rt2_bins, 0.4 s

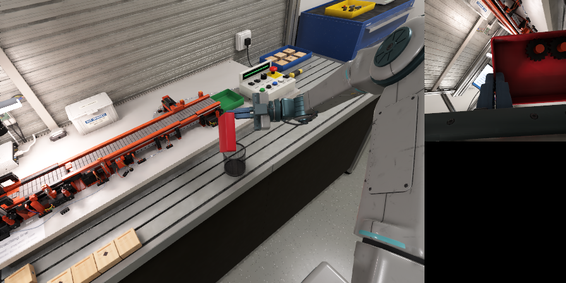R 599 -240 168, 65 76 -7, -58 44 -68, 2. Camera 134 108 591, 64 -37 -68, -58 -81 -10

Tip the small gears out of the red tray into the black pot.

0 122 115 123 157 114 125 255
